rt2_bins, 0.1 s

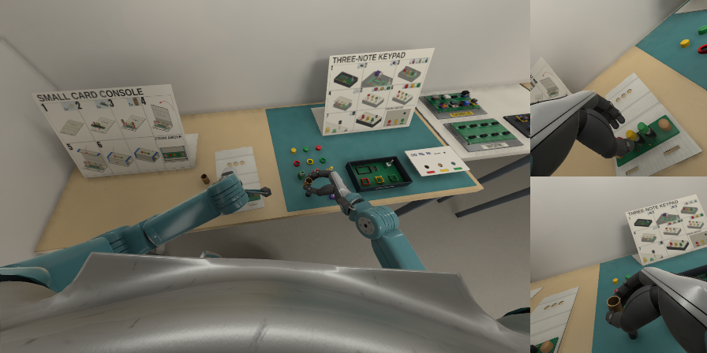R 402 -126 86, 25 78 -57, 95 -31 0, 18, tips 16 32 124, 21 64 125, 4 64 124. L 377 114 67, 1 0 -100, -92 -39 -1, 31, tips 15 -24 125, 22 -70 126, 5 -70 126. Base. Camera 118 3 601, 51 3 -86, 5 -100 0

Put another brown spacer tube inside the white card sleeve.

0 128 128 128 128 128 128 247 128 128 128 128 128 128 128 128 128 135 142 130 128 129 124 163 128 129 128 128 127 128 128 127 128 128 128 128
